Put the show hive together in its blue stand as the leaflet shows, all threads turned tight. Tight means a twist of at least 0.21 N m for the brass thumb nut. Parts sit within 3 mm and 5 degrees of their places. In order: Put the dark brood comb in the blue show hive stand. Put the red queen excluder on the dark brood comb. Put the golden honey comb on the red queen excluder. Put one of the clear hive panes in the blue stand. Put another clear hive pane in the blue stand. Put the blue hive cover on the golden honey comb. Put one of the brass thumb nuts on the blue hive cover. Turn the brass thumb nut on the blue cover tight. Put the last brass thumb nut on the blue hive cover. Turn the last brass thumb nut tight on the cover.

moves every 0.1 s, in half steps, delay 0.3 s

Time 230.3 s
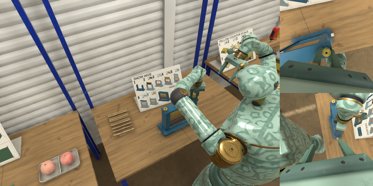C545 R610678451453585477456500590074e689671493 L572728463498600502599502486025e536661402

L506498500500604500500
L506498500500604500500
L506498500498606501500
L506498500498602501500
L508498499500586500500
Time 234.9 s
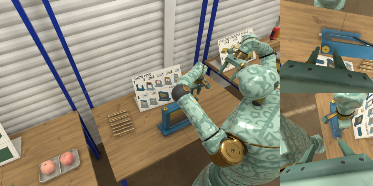C545 R610678451453585476456500590074e689671493 L571716460498600507407501463044e532649394

L458468420530500500500
L462472427528500500500
L468476437523500500500
L474480452517500500500
L480486465511498500500
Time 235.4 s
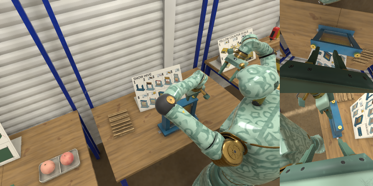C545 R610678451453585476456500590074e689671493 L561706441498595531407510464044e514643371

L490492480
L497498492502500499500
hold
hold
hold
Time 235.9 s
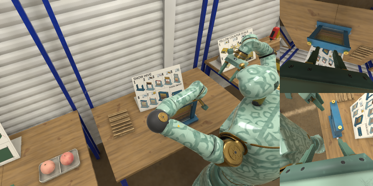C545 R610678451453585477456500590074e689671493 L555702429498589545407515466044e507643353

hold
hold
hold
hold
hold
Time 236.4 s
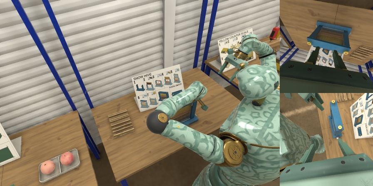C545 R610678451453585477456500590074e689671493 L555702429498589546407515466044e506643353

hold
hold
hold
